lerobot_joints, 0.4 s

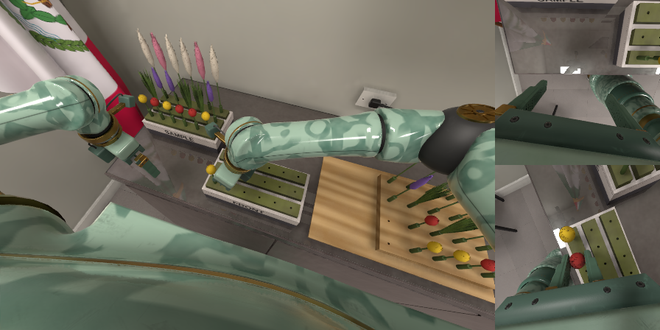R joints 83 -3 -105 98 85 -71 49, 328 150 165, 8 33 -94, 98 -20 1, 27. L joints -35 76 24 139 100 -101 59, 276 373 202, 6 -2 -100, -24 -97 0, 110. Torso joints 386. Base. Camera 114 21 641, 48 16 -86, 31 -95 0
{"right_j1.pos": 82.9, "right_j2.pos": -2.9, "right_j3.pos": -105.2, "right_j4.pos": 98.2, "right_j5.pos": 84.6, "right_j6.pos": -70.7, "right_j7.pos": 49.1, "right_grip.pos": 24, "left_j1.pos": -35.3, "left_j2.pos": 76.3, "left_j3.pos": 23.9, "left_j4.pos": 138.8, "left_j5.pos": 99.5, "left_j6.pos": -100.7, "left_j7.pos": 59.1, "left_grip.pos": 100, "t1.pos": 385.6, "forward.pos": 0.0, "left.pos": 0.0, "turn_left.pos": 0.0}

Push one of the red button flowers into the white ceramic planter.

{"right_j1.pos": 82.9, "right_j2.pos": -2.9, "right_j3.pos": -105.2, "right_j4.pos": 98.0, "right_j5.pos": 84.7, "right_j6.pos": -70.6, "right_j7.pos": 48.9, "right_grip.pos": 44, "left_j1.pos": -35.3, "left_j2.pos": 76.3, "left_j3.pos": 23.9, "left_j4.pos": 138.7, "left_j5.pos": 99.5, "left_j6.pos": -100.7, "left_j7.pos": 59.1, "left_grip.pos": 100, "t1.pos": 385.6, "forward.pos": 0.2, "left.pos": 0.1, "turn_left.pos": 0.0}
